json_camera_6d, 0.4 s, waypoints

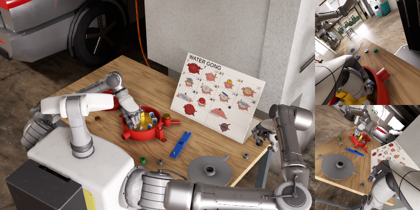R 417 160 1547, 3 78 62, -58 -49 65, 24, tips 15 23 122, 17 78 124, 7 47 80, -11 44 72. L -122 97 1854, 7 80 60, -67 -40 62, 3, tips 16 -38 134, 17 -66 135, 7 -48 73, -10 -44 65. Base. Camera 1273, -3 -78 -62
{"right": {"position": [0.417, 0.160, 1.547], "rotation": [-0.814, 0.379, -0.439, -0.580, -0.494, 0.648], "gripper": 0.024, "thumb": [0.015, 0.023, 0.122], "index": [0.017, 0.078, 0.124], "middle": [0.007, 0.047, 0.080], "ring": [-0.011, 0.044, 0.072]}, "left": {"position": [-0.122, 0.097, 1.854], "rotation": [-0.735, 0.451, -0.506, -0.674, -0.405, 0.618], "gripper": 0.003, "thumb": [0.016, -0.038, 0.134], "index": [0.017, -0.066, 0.135], "middle": [0.007, -0.048, 0.073], "ring": [-0.010, -0.044, 0.065]}, "base": [0.000, 0.000, 0.000]}

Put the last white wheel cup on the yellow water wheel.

{"right": {"position": [0.417, 0.160, 1.547], "rotation": [-0.814, 0.379, -0.439, -0.580, -0.494, 0.648], "gripper": 0.024, "thumb": [0.014, 0.022, 0.122], "index": [0.017, 0.078, 0.124], "middle": [0.007, 0.047, 0.080], "ring": [-0.011, 0.044, 0.072]}, "left": {"position": [-0.119, 0.100, 1.851], "rotation": [-0.675, 0.487, -0.554, -0.733, -0.357, 0.579], "gripper": 0.000, "thumb": [0.016, -0.044, 0.133], "index": [0.017, -0.062, 0.134], "middle": [0.007, -0.048, 0.074], "ring": [-0.010, -0.044, 0.065]}, "base": [0.000, 0.000, 0.000]}
